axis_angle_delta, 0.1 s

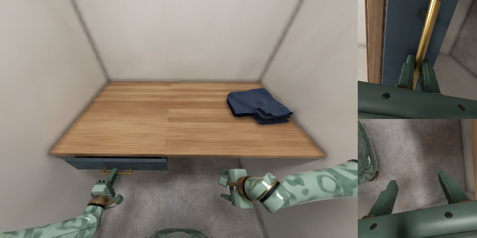R 316 -181 785, 33 25 -91, 94 0 34, 70. L 388 314 719, 96 0 -27, -27 0 -96, 12. Base. Head 0 46. Camera 167 0 1324, 70 0 -72, 0 -100 0

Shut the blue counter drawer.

right position: 0.0 0.0 0.0
left position: 0.3 0.1 0.1; rotation: -0.38 -0.71 0.59 0.5; gripper: 0.8
base: 0.0 0.0 0.0
